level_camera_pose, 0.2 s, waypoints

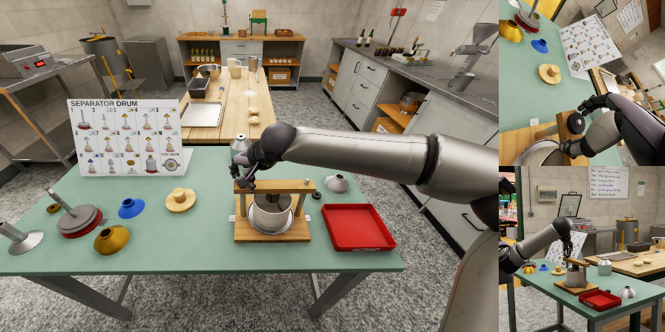R -14 369 352, 0 100 0, -61 0 79, 55, tips 13 5 104, 20 73 105, 5 73 106, -8 34 55. Base. Camera 554, 0 66 75, 100 -1 0
R496592338500600500439500579055t500500500i500500500m500500500r500500500 B500500500

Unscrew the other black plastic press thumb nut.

R497592328499600500440500580056t500499499i500501500
